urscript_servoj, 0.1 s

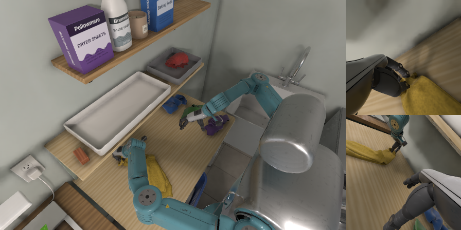R joints 96 51 -84 129 -117 70 -128, 454 -129 1003, 0 0 -100, 87 49 0, 96, tips 15 -12 123, 21 106 124, 4 106 125. L joints 90 20 -99 61 52 -62 75, 685 175 874, 0 0 -100, -95 -32 0, 0, tips 16 -45 122, 27 -54 124, 4 -56 124. Torso joints 282. Base. Camera 205 432 1787, 37 -55 -75, -81 -58 3
servoj([1.6763, 0.8965, -1.4586, 2.2474, -2.0347, 1.2254, -2.2348]) # right
rq_move(0) # right
set_thumb([0.015, -0.012, 0.123]) # right
set_index([0.021, 0.106, 0.124]) # right
set_middle([0.004, 0.106, 0.125]) # right
servoj([1.5793, 0.3468, -1.7300, 1.0732, 0.9081, -1.0769, 1.3096]) # left
rq_move(255) # left
set_thumb([0.016, -0.045, 0.122]) # left
set_index([0.027, -0.054, 0.124]) # left
set_middle([0.004, -0.056, 0.124]) # left
set_torso([0.282])
set_base([0.000, 0.000, 0.0000])

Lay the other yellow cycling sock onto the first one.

set_index([0.021, 0.105, 0.124]) # right
servoj([1.5800, 0.3570, -1.7313, 1.0990, 0.8929, -1.0796, 1.3312]) # left
set_thumb([0.020, -0.072, 0.107]) # left
set_index([0.019, -0.037, 0.116]) # left
set_middle([0.005, -0.046, 0.120]) # left
